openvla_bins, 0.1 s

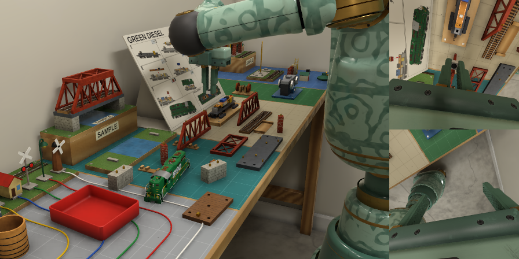R 519 -372 1390, 0 94 35, 65 -26 71, 110. L 43 -117 1204, 0 94 34, 90 14 -40, 12. Base. Camera 421, 0 -94 -34

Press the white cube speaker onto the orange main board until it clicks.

128 128 128 128 128 128 255 135 128 145 128 128 128 1 128 128 128
